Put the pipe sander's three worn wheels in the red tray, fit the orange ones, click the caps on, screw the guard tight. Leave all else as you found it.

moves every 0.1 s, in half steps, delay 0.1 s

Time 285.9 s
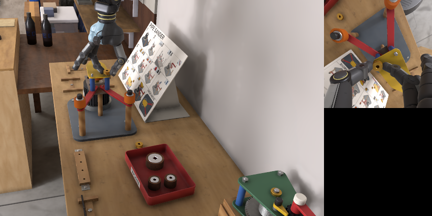C530 R460630537500600500406500534020t500477675i530608670m500519677r470604672e414490459

R498498497500596500500
R498498497500596500500i500494503
R498498497500594500500i500494503r500497501
R498498497500594500500
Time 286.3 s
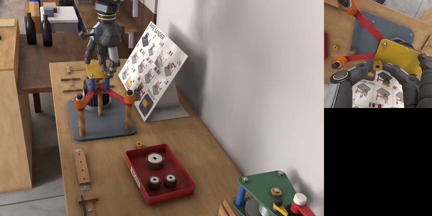C530 R460631537500600500450500587019t500477675i530602673m500519677r470596676e409489463

R498498497500594500500i500495502
R496498498499594498500
R496498498499594498500
R496498498500594500500
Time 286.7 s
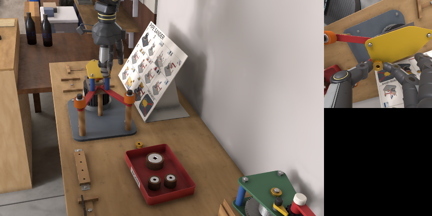C530 R460631537500600501516499599019t500477675i530596676m500520677r470594676e404489466

R496498498500594500500
R496498498500594500500
R496498498500594500500
R497498499500594500500
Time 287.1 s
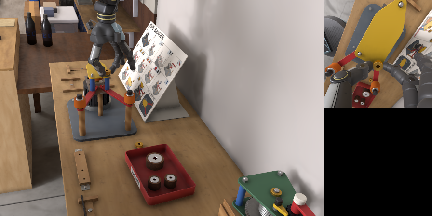C530 R460631537501600501575499567019t500477675i530595676m500520678r470594676e399489470

R497498499498594501500
R497498499500596500500
R497498499500596500500
R497498499500598500500
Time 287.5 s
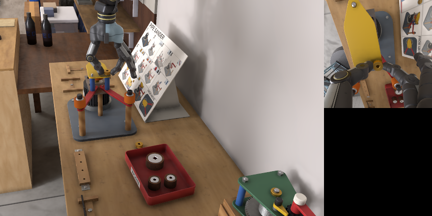C530 R460631537500600500600500504019t500477675i530595676m500520678r470594676e395490474

R497498499500598500500
R497496499500598500500
R499496498500598500500
R500496500500598500500
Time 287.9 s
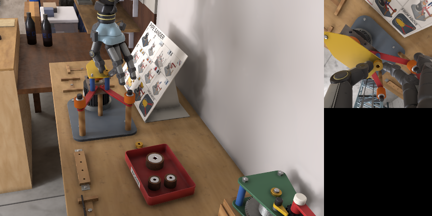C530 R460631537500600500579500438019t500477675i530595676m500520678r470594676e389491479

R500496500502598499500
R500496500502598499500
R499496498500598500500
R500496500500598500500
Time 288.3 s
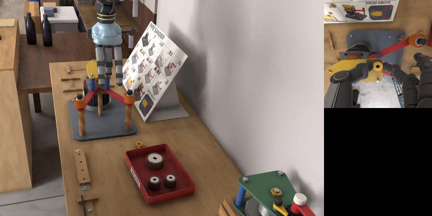C530 R460631537500600501520501402019t500477675i530595676m500520678r470594676e384493484

R500496500500598500500
R499496498499598498500
R501496497499598498500
R501496497500590500500e461522538
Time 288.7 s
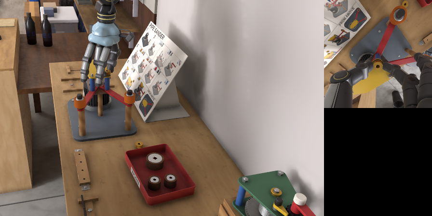C530 R460631537500600500451500413019t500477675i530595676m500520678r470594676e377496490

R501496497502574499500e452532547
R501494497502550499500e456530542
R501494497499522498500
hold
